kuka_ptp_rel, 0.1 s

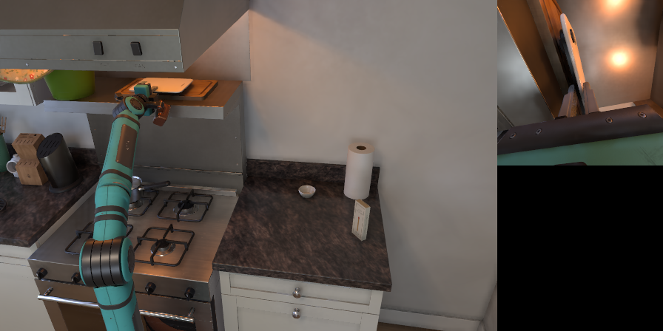R joints -62 -5 77 -44 24 132, 457 604 521, 70 71 0, 1 0 100, 14. Camera -38 -843 992, 47 74 -48, 83 -55 -4

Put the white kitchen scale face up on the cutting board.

PTP_REL {A1 -0.06, A2 -0.12, A3 0.46, A4 -0.68, A5 -0.20, A6 0.72}
GRIP(0.0)
